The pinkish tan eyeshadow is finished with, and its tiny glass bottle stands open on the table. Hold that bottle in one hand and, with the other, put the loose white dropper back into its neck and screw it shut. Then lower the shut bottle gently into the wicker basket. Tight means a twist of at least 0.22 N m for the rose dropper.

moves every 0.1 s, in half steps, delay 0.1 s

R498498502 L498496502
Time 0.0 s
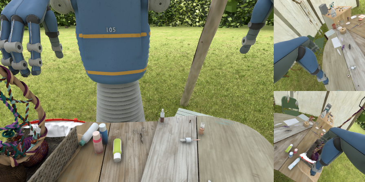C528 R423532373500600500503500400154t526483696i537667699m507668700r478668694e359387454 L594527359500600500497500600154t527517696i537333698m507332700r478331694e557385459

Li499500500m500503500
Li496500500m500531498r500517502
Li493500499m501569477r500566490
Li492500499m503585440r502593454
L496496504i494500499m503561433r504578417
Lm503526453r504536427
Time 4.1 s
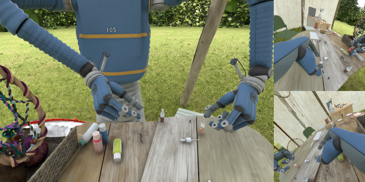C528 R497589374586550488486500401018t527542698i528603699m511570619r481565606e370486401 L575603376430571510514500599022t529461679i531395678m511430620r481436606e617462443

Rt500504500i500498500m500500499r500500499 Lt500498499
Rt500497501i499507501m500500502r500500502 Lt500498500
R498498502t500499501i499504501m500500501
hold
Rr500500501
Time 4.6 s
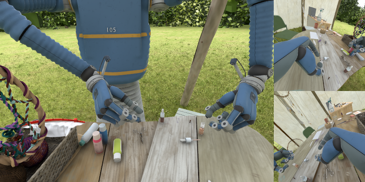C528 R497591374586550487485500401018t527544698i528605700m511570619r481565606e370487401 L575603376430571510514500599019t529457676i531394678m511430620r481436607e617462443

hold
R496494504 L498492504
Rm499500500 L496490504
hold
hold
Ri501501500
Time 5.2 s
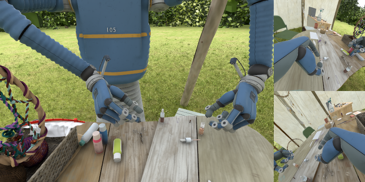C528 R497591374586550487485500401018t526544698i529606700m510570619r481565607e370486401 L575602376430571510514500599019t529457676i531394678m511430620r481436607e617461444

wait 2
L496500502
L488512504
L478526506
L470534508
L468534506
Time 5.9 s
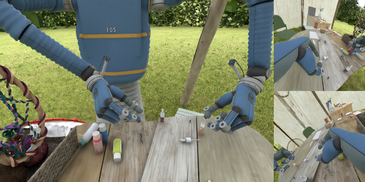C528 R497591374586550487485500401018t526544698i529606700m510570619r481565607e370486401 L572606377430571511515500599019t529457676i531394678m511430620r481436607e617464443

L472526506
Rm499500500 L478518506
hold
L492502504
Rm499500500
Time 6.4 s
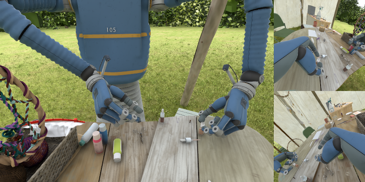C528 R497591374586550487485500401018t526544698i529606700m509570620r481565607e370486401 L569610378430571510515500599019t529457676i531394678m511430620r481436607e617467442

hold
Ri501500500m499500500
Rm499500500
Lt500496500i500504500
Ri501500500m499500500 Lt500495500i500505500
Rm499500500
Ri502501500m499500500 Lt500497500i500505500
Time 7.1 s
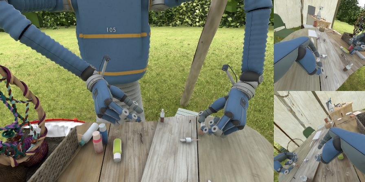C528 R497591374586550487485500401018t526544698i532605700m508570620r481565607e370486401 L568610378430571510514500599013t529453676i531398678m511430620r481436607e617468442

Rm499500500 Li501505500
Ri501501500m499500500 Lt500498500i501505500
Rm499500500 Lt500497500i501505500
Lt500497500i500505500
Rm499500500 Lt500496500i500505500
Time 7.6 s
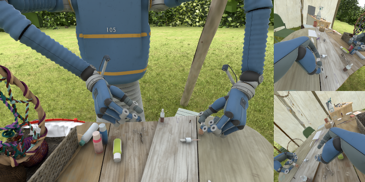C528 R497591374586550487485500401018t526544698i534606700m506570620r481565607e370486401 L568610377430571510514500599005t529449676i533405679m511430620r481436607e617467442

Lt500496500i500505500
Rm499500500 Lt500496500i501505500
Ri501500500 Lt500496500i501505500
Rm499500500 Lt500499499i500502499
Rm499500500 Lt501496497i501504497m500500497r500499497
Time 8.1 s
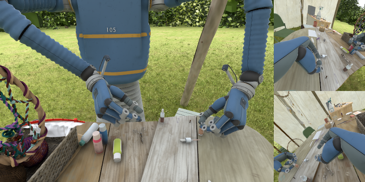C528 R497591374586550487485500401018t526544698i535606700m505570620r481565607e370486401 L568610377430571510514500599000t529445677i533410679m511430620r481436607e617467442

Rm499500500 Lt501492496i501507495m500501495r500500495
Rm499500500 Lt501491496i501508495m500501495r500500495
Ri501500500m498500500 Lt501491497i501509496m500500495r500500495
Lm500500495r500500495
Lm500500495r500499495
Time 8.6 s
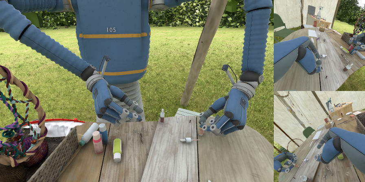C528 R497591374586550487485500401018t526544698i537606700m504570620r481565607e370486401 L568610378430571510514500599000t529444675i533411678m511430612r481435599e617468442

Rm499500500 Lm500500495r500499496
Ri500501500m498500500 Lm500500495r500499496
Lm500500495r500499496
Lm500499495r500499496
L498492502
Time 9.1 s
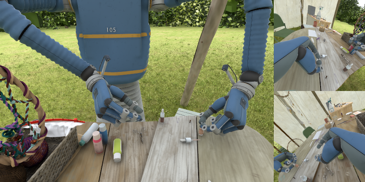C528 R497591374586550487485500401018t526544698i538606700m502570620r481565607e370486401 L568610378430571510514500599000t529444675i533411678m511430604r481433592e617468442

L498472502t502491497m500498498r500498498
L498446502
L498410502e494432508
L492388502e490412512
L462390496e480412504
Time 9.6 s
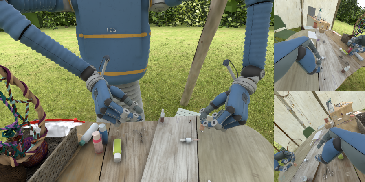C528 R497591374586550487486500401018t526544698i538606700m502570620r481565607e370486401 L568600378430571509514500599000t529444676i533411678m511428602r481431590e618458445

L426408491e472426494
L392438487
L370462484
L360476482502504502500
L358482482e470506464
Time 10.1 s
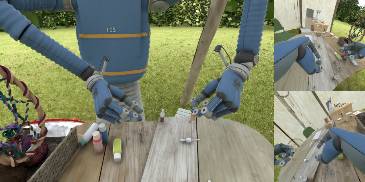C528 R497591374586550487485500401018t526544698i538606700m502570620r481565607e370486401 L550588375430571510514499599000t529444676i533411678m511428602r481431590e614447445

L356484482e466506460
L356484482500500500500e468510462
L356486488e472518464
L360486492e474522466
L376490501
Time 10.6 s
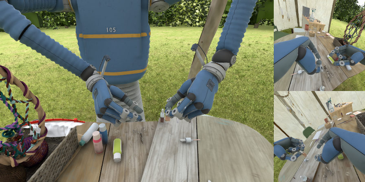C528 R497591374586550487485500401018t526544698i538606700m502570620r481565607e370486401 L523586371431571512515498599000t529444676i533411678m511428602r481431590e609448439

L400492507
L434496509
hold
hold
hold
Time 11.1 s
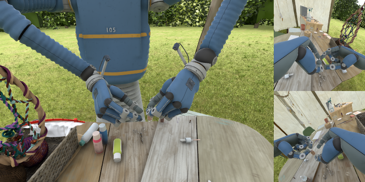C528 R497591374586550487485500401018t526544698i538606700m502570620r481565607e370486401 L510586372431571512515499599000t529444676i533411678m511428602r481431590e606450436

hold
hold
hold
L496496502
hold
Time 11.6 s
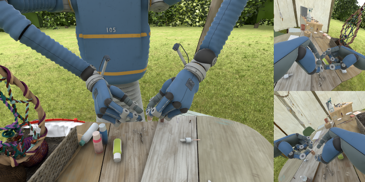C528 R497591374586550487485500401018t526544698i538606700m502570620r481565607e370486401 L510586372430571511515499599000t529444676i533411678m511428602r481431590e606450436

L496496502
hold
hold
R520496498
R538496496
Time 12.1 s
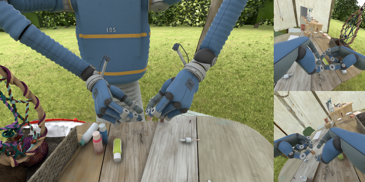C528 R497591374586550487485500401018t526544698i538606700m502570619r481565607e371486401 L510586372430571511515499599000t529444676i533411678m511428602r481431590e606450436

R552496495
R552496493
R542496494
R530494496
R518496498
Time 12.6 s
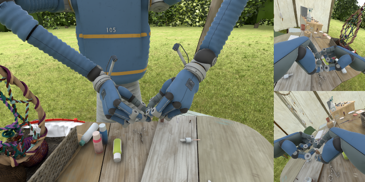C528 R507591372586550487486500401018t527544698i538606700m502570620r481565607e379487400 L510586372430571511515499599000t529444676i533411678m511428602r481431590e606450436

hold
R502496502
hold
hold
hold
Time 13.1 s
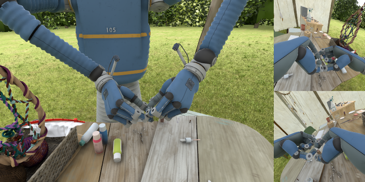C528 R508591372586550487485500401018t526544698i538606700m502570620r481565607e380487400 L510586372430571511515499599000t529444676i533411678m511428602r481431590e606450436

Rt500505500i498498500m501500500
Rt500506500i498497500m501500500
Rt500506500m500500501
Rt500505500i500496500m499501501
Rt500505500i500495500
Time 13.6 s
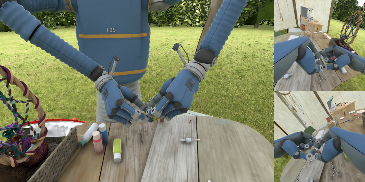C528 R508590372586550487485500401011t527550698i537606701m503569619r481565607e380487400 L510586372430571511515499599000t529444676i533411678m511428602r481431590e606450436

Rt500505499
Rt500500499i499494499
Ri499493499m500501501
hold
Rt500499500
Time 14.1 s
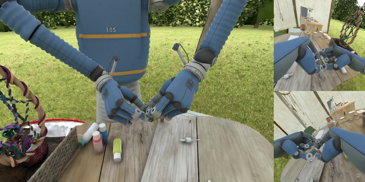C528 R508591372586550487485500401009t527551698i538603701m502569619r481565607e380487400 L510586372430571511515499599000t529444676i533411678m511428602r481431590e606450436

Rt500499500i499494499
Rt500499500
Rt500499500
Ri500495499
Rt500499500
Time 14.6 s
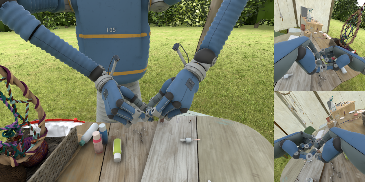C528 R508591372586550487485500401009t526550698i538601701m502569619r481565607e380487400 L510586372430571511515499599000t529444676i533411678m511428602r481431590e606450436

Ri499495499
Rt500502500i499497499
Rt501513497i501488496m500501497r500500496
Rt500504501i499497500m500501501r501500500
Rt500497501r500500501
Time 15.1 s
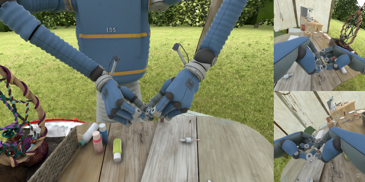C528 R508591372586550487485500401003t527554697i539597700m503570617r482565605e380487400 L510586372430571511515499599000t529444676i533412678m511428602r481431590e606450436

Rt501508498i498493498m502500500r500501500
Rt502524492i500477492m503500495r500500495
Rt504534488i502468487m504499495
Ri500470488m503499495r500500495 Lt503491496m500500499
Rt503529489i494471488m503500495r500500495 Li501506497
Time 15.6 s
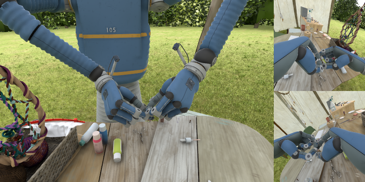C528 R507592372586550487484502401000t529559696i549594700m507569613r482565601e379488400 L510585372430571510514501599001t528448678i534414677m511428602r481431590e607450436

Ri487474489m502500495
Ri490472488m502500495r500501496 Li501504499
Ri493470487m501500495r500501496 L494500504504502498500t504487494
Rm501500495r500501496 Lt503490496i500503500
Rm501501496r500501496 Lt502492497i500502500
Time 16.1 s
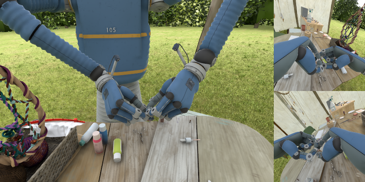C528 R508590372586550487485500401000t522560695i537597700m510569605r482566594e380487400 L510586372430571511514499599000t530446677i534412678m511428601r481431590e606450436

Ri500469487m500501498 Lt502494498i500501500
Ri499468487m501502498r500502498 Lt501495498
Lt501498499i500501500
Lt500500499i500499500
Lt500502500i499498500
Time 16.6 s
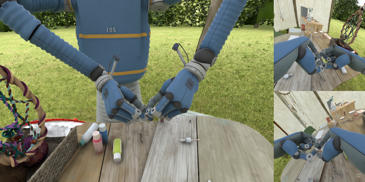C528 R508590372586550487485500401000t520560695i532597700m511571602r482568591e380487400 L510586372430571511515499599001t530447677i533411678m511428601r481431590e606450435

Lt500503499i499497499
Lt501504500i500496500
Lt500512501i498487500m500502508r500503507
Lt500510499i498486500m500501509r500502508
Lt500504499m500500509r500502509
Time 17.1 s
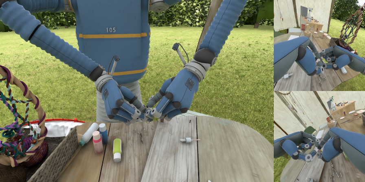C528 R508591372586550487485500401000t519560695i532597700m511572602r482568591e380487400 L510586372430571511515499599017t530457677i532398678m511430607r481434596e606450436

Lt500499499i499495501m500500510r500501509
Li500497501m500500509r500502508
Lr500501505
Li500497501m500500503
Lr500500501
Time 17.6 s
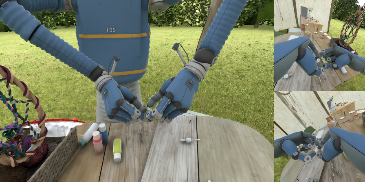C528 R508591372586550487485500401000t519560695i532597700m511572602r482568591e380487400 L510586372430571511515499599019t529457676i531394678m511430619r481436606e606450436

L496498502i499498501
hold
hold
Le516522506
Le532538518
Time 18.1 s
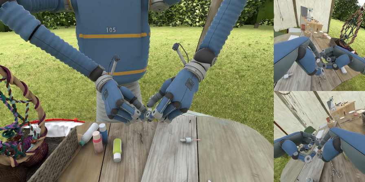C528 R508591372586550487485500401000t519560695i532597700m511572602r482568591e380487400 L510586372430571511515499599019t529457676i531394678m511430619r481436607e606450436

Le550552533
Le552556537
Le550560537
Le548560537
Le544562537
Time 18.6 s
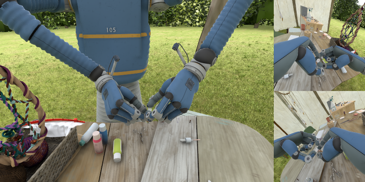C528 R508591372586550487485500401000t519560695i532597700m511572602r482568591e380487400 L510586372431571512515498599019t530457676i531394678m511430619r481436607e617459443

L496498504e540562534
Le536562534
Le532562532
L494496504i499497501e530558530
L500494506e526548528
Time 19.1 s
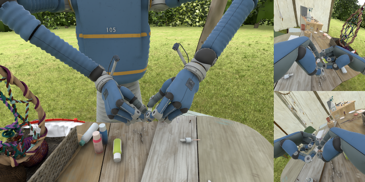C528 R508591372586550487485500401000t519560695i532597700m511572602r482568591e380487400 L510586372431571512515498599019t530457676i531394678m511430619r481436607e624469451

L512486502
L524482500e500486502
L532480498i500500501
L532484500500500494500i500502500
L524490504500500488500i500502499
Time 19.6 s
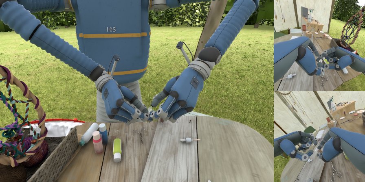C528 R508590372586550487485500401000t519560695i532597700m511572602r482568591e380487400 L515583371431571511514499599020t529457676i531392679m511430619r481436607e627468455

L524496504500498482500e526540538
L524498502498498480500i500501499e535568552
L532502502496496474500e533572552
L542504498494496466500e524552538
L548510497494494458500e512528518
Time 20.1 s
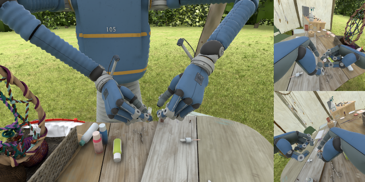C528 R508590372586550487485500401000t519560695i532597700m511572602r482568591e380487400 L522585371442581510513497599019t530456676i531393678m511430619r481436607e633477465

L552516495495494452500
R498496502 L552518495495494450500
L550518495495494448500
L550520495495494448500
L550520495495496446500
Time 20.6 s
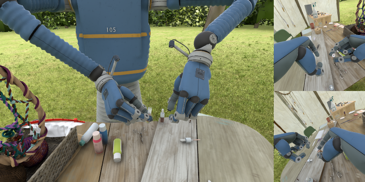C528 R508591372586550487485500401000t519560695i532597700m511572602r482568591e380487400 L534589369471596505507497600019t530456676i531393678m511430619r481436607e633478464

L550522497497496446500
L548524497497496446500
L550526497497496446500e459496432
L550526497497496446500e453502427
L546536499497496448500e451510425
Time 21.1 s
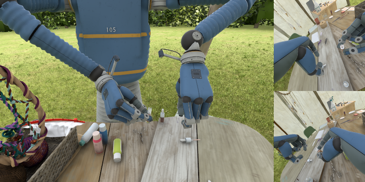C528 R508591372586550487485500401000t519560695i532597700m511572602r482568591e380487400 L546594367505600500502499600019t530456676i531393678m511430619r481436607e627477455

L538564500499496456500e447528427
L526588502500498468500
L516598502500500480500
L508584504
L500552504
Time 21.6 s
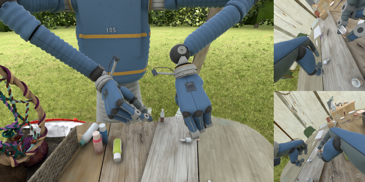C528 R508591372586550487485500401000t519560695i532597700m511572602r482568591e380487400 L553609366525597500500500600019t530456676i531393678m511430619r481436607e619483444

L498526506
hold
hold
hold
hold
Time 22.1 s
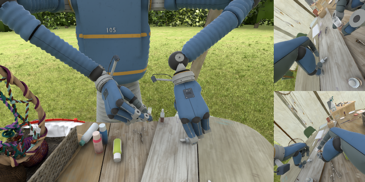C528 R508591372586550487485500401000t519560695i532597700m511572602r482568591e380487400 L553613366526597499501500600019t530456676i531393678m511430619r481436607e618485443

hold
hold
L500496502
hold
hold
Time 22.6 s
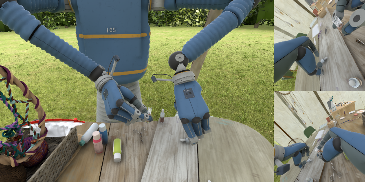C528 R508591372586550487485500401000t519560695i532597700m511572602r482568591e380487400 L553613366526597499501500600019t530456676i531393678m511430619r481436607e618485443

L500498504
L498502504
L498508504
L498512504
L498512502
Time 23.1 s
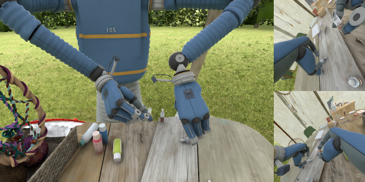C528 R508591372586550487485500401000t519560695i532597700m511572602r482568591e380487400 L554614367526597500501500600019t530456676i531393678m511430619r481436607e618485442

L498512502
L498512502
L498512502
L498512502
L498512502
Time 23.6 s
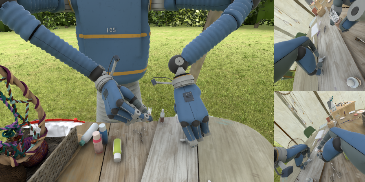C528 R508591372586550487485500401000t519560695i532597700m511572602r482568591e380487400 L554617366526597500501500600019t530456676i531393678m511430619r481436607e617487442

L498514502e494518496
L498514502
L500512502
L498512502
L498512504
